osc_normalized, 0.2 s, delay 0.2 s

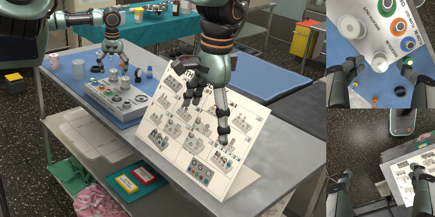R 409 -384 364, 0 0 -100, 0 100 0, 126, tips 0 -75 146, 12 74 147, -12 74 147. L 405 446 100, 1 1 -100, -95 32 -1, 73, tips 0 45 145, 12 -44 146, -12 -45 147. Base. Camera 99 -913 736, 32 80 -51, 94 -34 6

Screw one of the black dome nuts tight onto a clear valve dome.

[0.000, 0.000, 0.000, 0.000, 0.000, 0.000, -1.00, 0.000, 0.000, 0.000, 0.000, 0.000, 0.000, 0.000, 0.000, 0.000, -0.046, 0.250, 0.044, -0.004, 0.003, 0.364, -0.17, 0.000, 0.000, 0.000, 0.000, 0.000, 0.000, 0.000, 0.000, 0.000, 0.000, 0.000, 0.000]
